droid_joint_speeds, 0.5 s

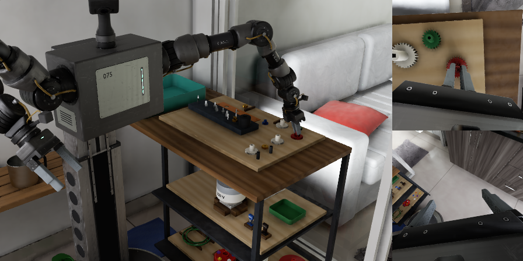R joints 1 145 -38 141 15 4 -84, 408 -393 367, 62 34 -71, 60 -78 15, 110. L joints -60 117 -20 79 -8 5 -2, 343 796 52, 13 30 -95, 91 -41 0, 13. Torso joints 773. Base. Camera 1281 -852 943, -62 65 -44, 72 69 0

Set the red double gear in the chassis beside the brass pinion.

[0.01, 0.00, -0.01, 0.00, 0.00, 0.00, -0.01, 0.00, 0.40, 0.05, -0.30, 0.20, -0.07, -0.02, 0.01, 1.00, 0.000, 0.000, 0.000, 0.000]
